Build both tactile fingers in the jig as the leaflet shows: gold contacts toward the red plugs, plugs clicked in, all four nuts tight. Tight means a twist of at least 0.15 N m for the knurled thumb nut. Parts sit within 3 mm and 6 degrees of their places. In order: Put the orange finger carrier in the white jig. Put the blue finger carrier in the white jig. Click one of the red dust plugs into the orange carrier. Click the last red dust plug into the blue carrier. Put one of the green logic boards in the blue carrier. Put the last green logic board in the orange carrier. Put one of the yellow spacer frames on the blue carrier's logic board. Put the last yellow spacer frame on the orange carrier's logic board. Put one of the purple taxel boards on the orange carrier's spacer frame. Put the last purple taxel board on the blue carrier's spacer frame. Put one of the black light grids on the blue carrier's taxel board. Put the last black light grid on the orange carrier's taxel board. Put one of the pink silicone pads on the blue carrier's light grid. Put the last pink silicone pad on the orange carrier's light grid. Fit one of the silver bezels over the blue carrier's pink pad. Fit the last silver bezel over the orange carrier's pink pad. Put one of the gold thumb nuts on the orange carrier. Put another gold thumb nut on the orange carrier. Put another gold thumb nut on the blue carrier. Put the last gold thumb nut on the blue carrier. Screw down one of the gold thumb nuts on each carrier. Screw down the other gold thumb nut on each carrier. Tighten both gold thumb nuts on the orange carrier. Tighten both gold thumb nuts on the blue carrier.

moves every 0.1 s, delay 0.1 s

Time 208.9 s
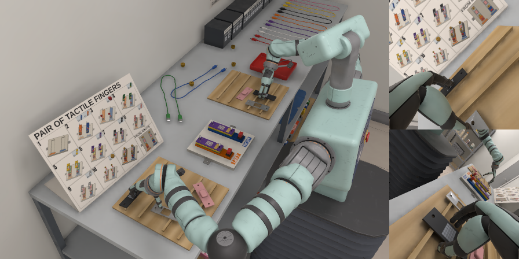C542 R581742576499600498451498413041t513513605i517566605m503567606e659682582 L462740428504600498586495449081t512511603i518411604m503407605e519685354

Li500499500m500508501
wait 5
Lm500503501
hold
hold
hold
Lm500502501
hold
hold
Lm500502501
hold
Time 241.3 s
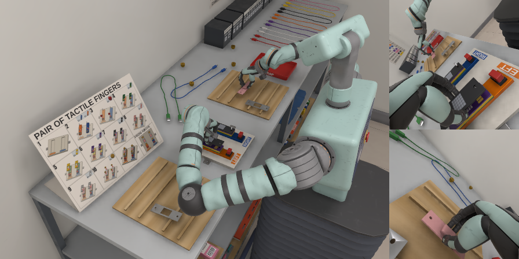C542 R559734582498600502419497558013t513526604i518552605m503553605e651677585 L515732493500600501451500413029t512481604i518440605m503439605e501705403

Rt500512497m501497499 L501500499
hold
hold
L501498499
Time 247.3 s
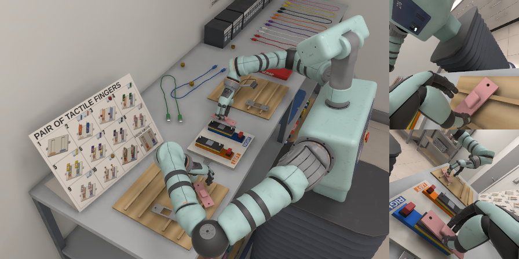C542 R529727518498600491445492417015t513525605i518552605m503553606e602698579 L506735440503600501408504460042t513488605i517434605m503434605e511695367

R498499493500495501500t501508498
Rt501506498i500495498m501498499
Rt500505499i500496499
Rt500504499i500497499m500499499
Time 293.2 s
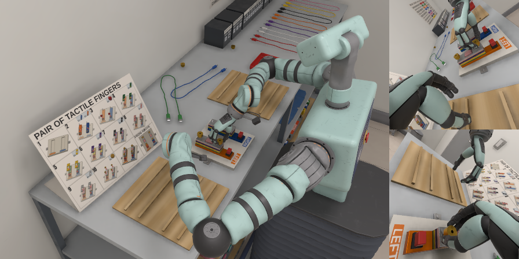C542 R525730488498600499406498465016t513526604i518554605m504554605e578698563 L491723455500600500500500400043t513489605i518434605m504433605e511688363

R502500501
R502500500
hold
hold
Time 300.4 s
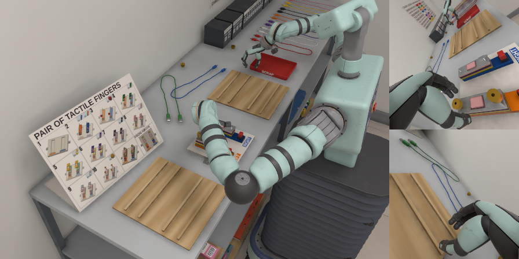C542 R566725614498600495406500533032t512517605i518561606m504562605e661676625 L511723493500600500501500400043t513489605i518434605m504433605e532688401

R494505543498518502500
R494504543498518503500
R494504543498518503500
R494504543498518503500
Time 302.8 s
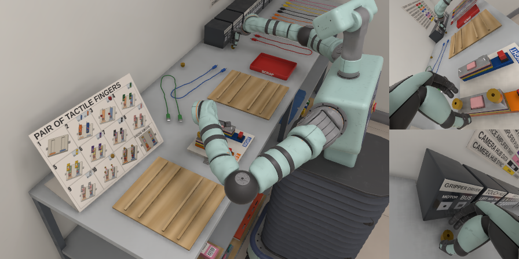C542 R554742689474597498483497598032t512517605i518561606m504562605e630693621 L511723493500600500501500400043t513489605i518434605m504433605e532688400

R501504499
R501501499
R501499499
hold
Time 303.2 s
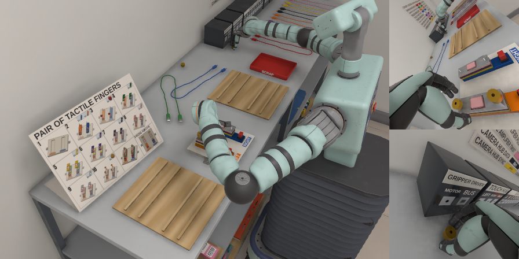C542 R554744689474597499483497598032t512517605i518561606m504562605e629694621 L511723493500600500501500400043t513489605i518434605m504433605e532688400

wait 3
R501498498
hold
hold
Rt501503500i500496500m500497500
Rt501509500i500490500m500492500
R502498499t500513500i500488500m500488500
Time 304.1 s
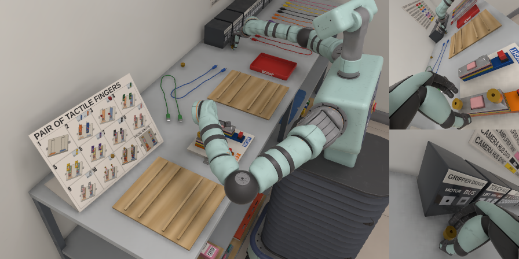C542 R554744689474597499483497598029t512518605i518559606m504560605e629694621 L511723493500600500501500400043t513489605i518434605m504433605e532688400

Rt500511500i499493500m500489500
Rt500499500i499498499m500497500
Rt500505498i499495498m500499499
Rt501510496i500492497m500498498
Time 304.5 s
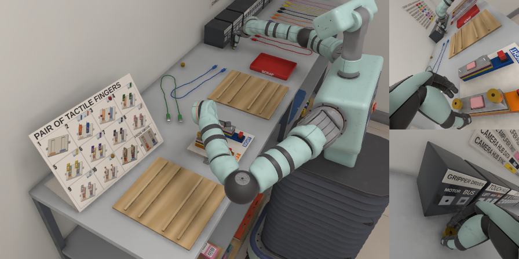C542 R555744689474597499483497598018t513523606i518553606m503553606e630694621 L511723493500600500501500400043t513489605i518434605m504433605e532688400

Rt501515495i500491497
R501497499m500497498
R501495499i499491497m500496498
R501490499t501512497
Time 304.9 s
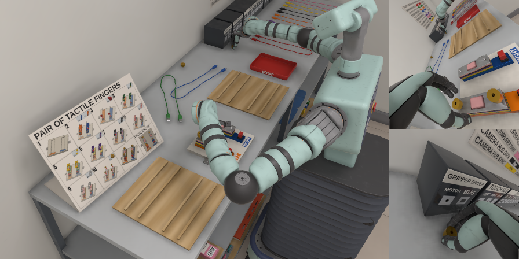C542 R555744689474597498483497598015t513525604i518552605m503554605e630694621 L511723493500600500501500400043t513489605i518434605m504433605e532688400

R501486499m501495498
R501481499
R501478499
R501485499
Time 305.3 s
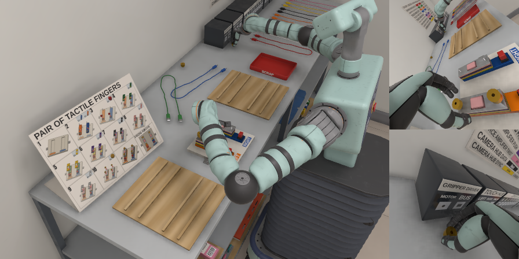C542 R555738689474597499483497598015t513525604i518551605m504554605e631691622 L511723493500600500501500400043t513489605i518434605m504433605e532688400

R501494499
hold
hold
R501488496500497500500
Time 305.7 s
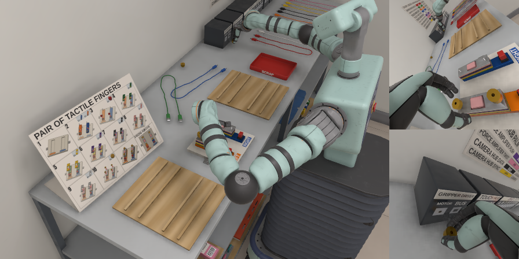C542 R555736689474597498483497598015t513525604i518551605m504554605e631691622 L511723493500600500501500400043t513489605i518434605m504433605e532688400

R500478490500494500500
R496476475500490500500e514489505
R493480461500486500500
R492488452500485500500
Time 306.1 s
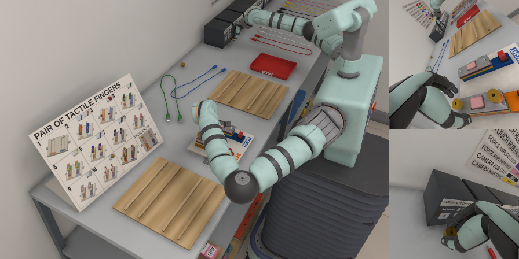C542 R553727679475597495469496595015t513525605i518551605m504554605e638687624 L511723493500600500501500400043t513489605i518434605m504433605e532688400

R490494447499485500500
R490498446499484499500
R490499446499484499500
R490499446499484500500
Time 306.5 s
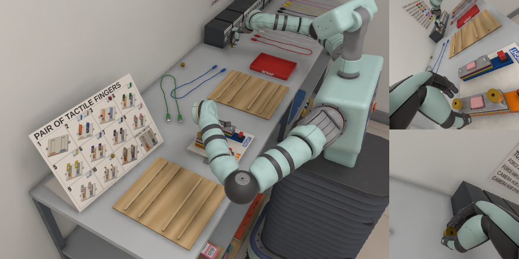C542 R548726656478597490448496585015t513525605i518551605m504554605e644686625 L511723493500600500501500400043t513489605i518434605m504433605e532688400

R490499446499484500500
R490499446500484499500
R489498446500484499500
R489498446499484500500
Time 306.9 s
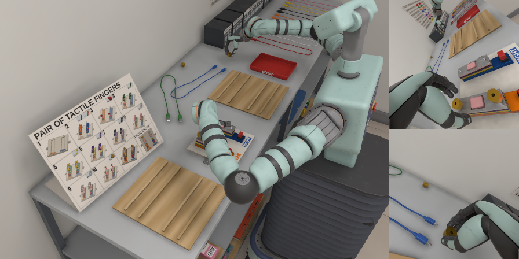C542 R543726632481597486429496570015t513525605i518551605m504554605e643687625 L511723493500600500501500400043t513489605i518434605m504433605e532688401

R490499446499485500500
R490499446500484500500
R489498446500484500500
R490498446499484499500
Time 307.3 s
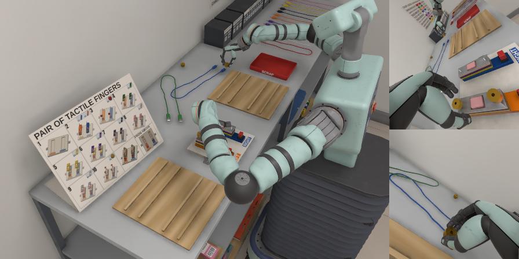C542 R538726609485597482415496552015t513525605i518551605m504554605e637690624 L511723493500600500501500400043t513489605i518434605m504433605e532688401

R490499447500485499500e477504494
R490498447500485500500
R490498447500484500500
R490498447500484500500
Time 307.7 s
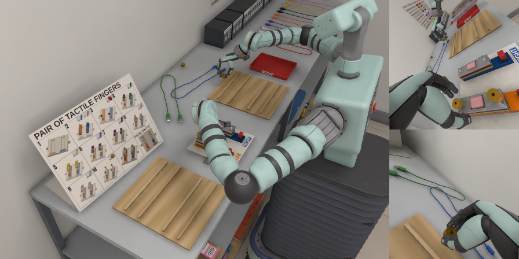C542 R533726585491598480405497530015t513525605i518551605m504554605e626692620 L511723493500600500501500400043t513489605i518434605m504433605e532688401

R490498447500485500500
R490498447500485500500
R491498447500485500500
R491499447500485500500
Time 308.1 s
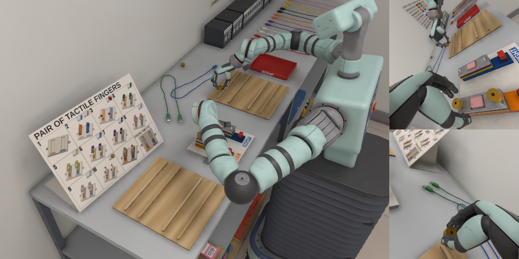C542 R528726562496598479400497508015t513525605i518551605m504554605e612695614 L511723492500600500501500400043t513489605i518434605m504433605e532688401

R490498448500485501500
R490498448500484501500
R491498448500485500500
R491498448500485500500
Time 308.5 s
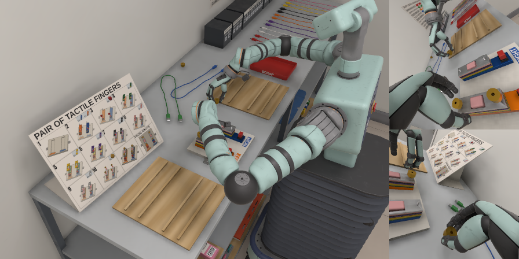C542 R523726539501598479401498484015t513525605i518551605m504554605e598696603 L511723492500600500501500400043t513489605i518434605m504433605e532688401

R491498451500486501500
R493498461500489501500
R496498473499492501500
R499498486
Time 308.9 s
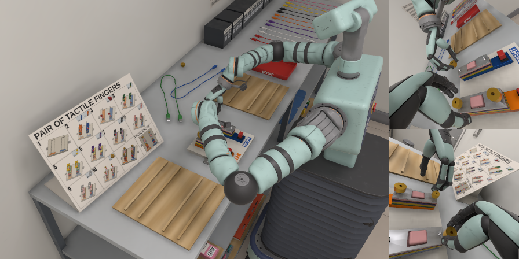C542 R519726521504598480406497467015t513525605i518551605m504554605e589696592 L511723492500600500501500400043t513489605i518434605m504433605e532688401

hold
R502498501500500500500
hold
hold
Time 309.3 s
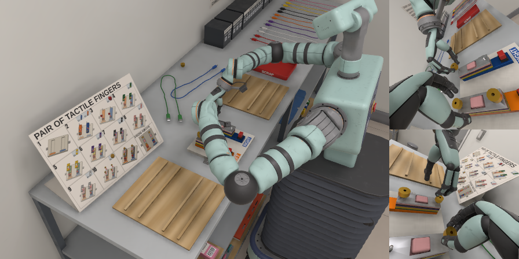C542 R519726520504598480406497466015t513525605i518551605m504554605e588696591 L511723492500600500501500400043t513489605i518434605m504433605e532688401

Rt500513496m500496499
hold
R502499502
hold
hold
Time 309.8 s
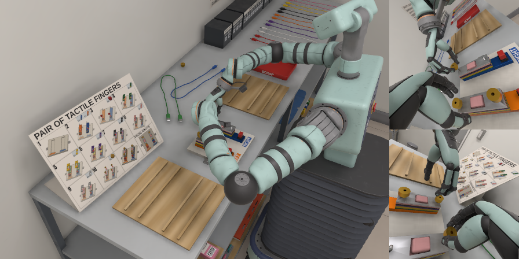C542 R519726520504598480406497466015t512525604i518551605m503554605e589696592 L511723492500600500501500400043t513489605i518434605m504433605e532688401

R501498501
hold
hold
R502501501502500501500
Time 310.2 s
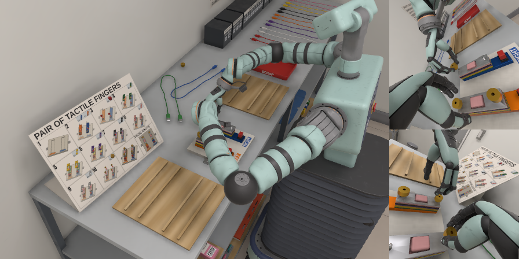C542 R519726521504598480406497466015t512525604i518551605m503554605e589696592 L511723492500600500501500400043t513489605i518434605m504433605e532688401

R503504501503500501500
R503504500502500501500
R502503500
R501501501
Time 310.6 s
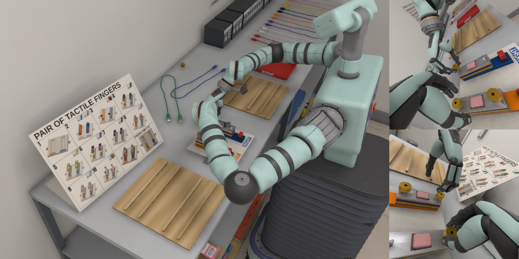C542 R520729521503598483406497466015t512525604i518551605m503554605e589697591 L511723492500600500501500400043t513489605i518434605m504433605e532688401

R502499502
R502498501
R502498499
R501498498
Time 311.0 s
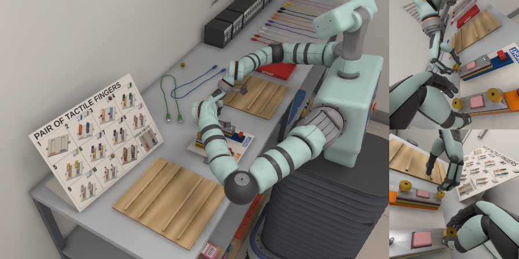C542 R520729521503598483406497466015t512525604i518551605m503554605e589697592 L511723492500600500501500400043t513489605i518434605m504433605e532688401

R500499499
R500499501
R501498502t502513496i500492498m500495498
R502499502
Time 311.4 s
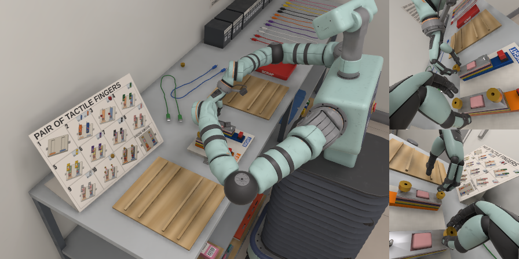C542 R519729521503598483406497466015t512525604i518551605m503554605e589697591 L511723492500600500501500400043t513489605i518434605m504433605e532688401

R502500501
R502500500
hold
hold
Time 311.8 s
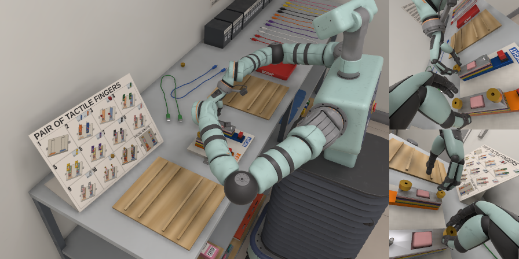C542 R519730521503598483406497466015t513525604i519552606m503554605e589697591 L511723492500600500501500400043t513489605i518434605m504433605e532688401

hold
R501499501t501506499i499496499m500497499 L502490499
R501500501t500499500i500499500m500499500 L502480496
Ri500501500m500501500 L501468494
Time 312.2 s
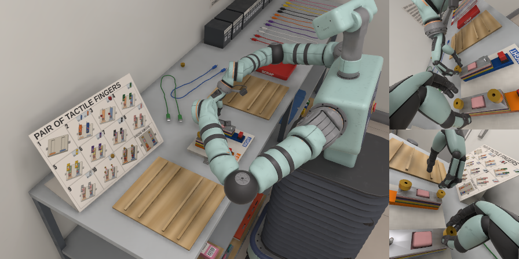C542 R519730521503598483406497466016t513524605i519552606m503554605e589698591 L511719492500600500501500400043t513489605i518434605m504433605e532685400

Rt500499500i500502500m500502500 L501459492
Rt500499500i500502500m500503500 L501455491
R502497501t500498500i500503500m500503500 L501454491
R502489501t500493500i500509500m500507500 L501454491
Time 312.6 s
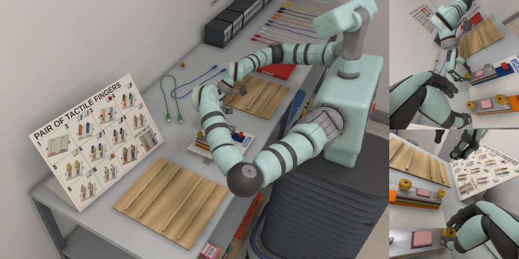C542 R519730521503598483406497466021t513523605i519555606m503557606e589698592 L511701488500600500501500400043t513488605i518434605m504433605e534674398

R502481505500502500500t500494500i499508499m500505500 L502457492
R504478520501508500500 L502466494
R507478536502514500500i499502500 L502476496
R509478544503517500500i499500500 L501487498
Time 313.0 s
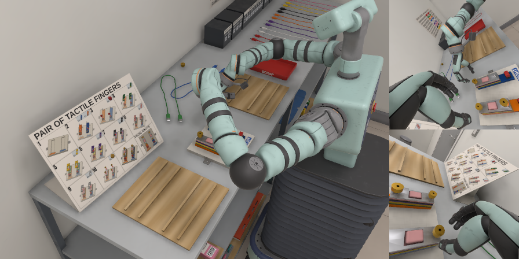C542 R521721529501599484403497477032t513517605i518562605m503562606e592692597 L511686485500600500501500400043t513488605i518434605m504433605e534667398

R509479546503517500500m501500500
R508479546503517500500
R508479547503518499500
R509479547503518499500 L502498500
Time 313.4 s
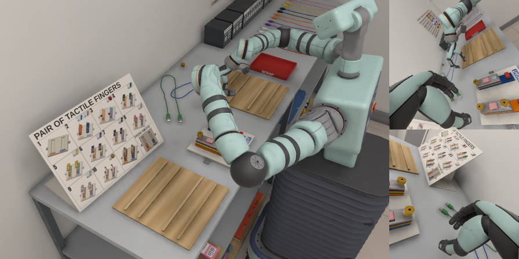C542 R524713550497599488400498504033t513517605i517562605m504562606e600683607 L511685484500600500501500400043t513488605i518434605m504433605e535666398

R509479547503517499500
R508479547503517499500
R508479547503518498500
R508479546503518498500
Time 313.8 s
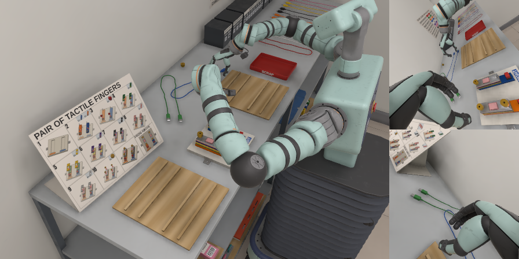C542 R527704571496600493405499530033t513517605i517562605m504562606e608674614 L511685485500600500501500400043t513488605i518434605m504433605e535666398

R508480546503517498500
R508479546503517498500
R509479546502518498500e511489505
R508480546502517498500e510490504
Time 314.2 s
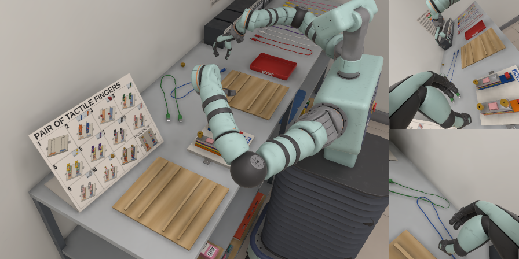C542 R531696591498600497416500554033t513517605i517562605m504562606e615667617 L511685485500600500501500400043t513488605i518434605m504433605e534666398

R507481543503516498500
R506484534502513499500
R505489523501509499500
R503493512501505500500
